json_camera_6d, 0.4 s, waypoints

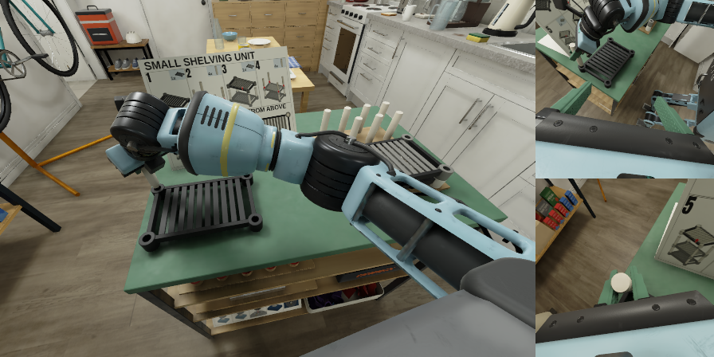R -299 -31 491, -51 26 82, 61 -56 56, 21. L -339 52 182, 62 15 77, 56 60 -57, 110. Base. Head -17 46. Camera 436, 0 -69 -72
{"right": {"position": [-0.299, -0.031, 0.491], "rotation": [-0.608, -0.783, -0.130, 0.608, -0.565, 0.558], "gripper": 0.021}, "left": {"position": [-0.339, 0.052, 0.182], "rotation": [0.550, -0.783, -0.292, 0.556, 0.604, -0.571], "gripper": 0.110}, "base": [0.000, 0.000, 0.000], "head": [-0.299, 0.804]}

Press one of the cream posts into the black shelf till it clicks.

{"right": {"position": [-0.300, -0.018, 0.506], "rotation": [-0.607, -0.784, -0.132, 0.608, -0.565, 0.558], "gripper": 0.000}, "left": {"position": [-0.339, 0.052, 0.182], "rotation": [0.550, -0.783, -0.292, 0.556, 0.604, -0.571], "gripper": 0.110}, "base": [0.000, 0.000, 0.000], "head": [-0.299, 0.804]}
